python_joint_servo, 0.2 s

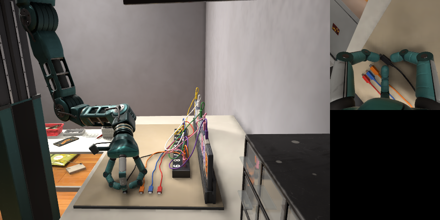R joints 16 11 87 -59 -62 -113, 482 -257 15, 15 -43 -89, -29 84 -46, 27, tips 0 -22 137, 19 11 136, -19 11 136. Torso joints 731. Base. Camera 759 -858 436, -23 93 -27, 97 24 -3
arm.servo_j([0.275, 0.185, 1.524, -1.027, -1.086, -1.974])
arm.gripper.move(0.027)
arm.move_thumb(0.000, -0.022, 0.137)
arm.move_index(0.019, 0.011, 0.136)
arm.move_middle(-0.019, 0.011, 0.136)
torso.move(0.731)
base.move(0.000, 0.000, 0.000)

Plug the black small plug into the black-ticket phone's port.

arm.servo_j([0.274, 0.186, 1.516, -1.028, -1.084, -1.970])
arm.gripper.move(0.024)
arm.move_thumb(0.000, -0.019, 0.136)
arm.move_index(0.017, 0.010, 0.136)
arm.move_middle(-0.017, 0.010, 0.136)
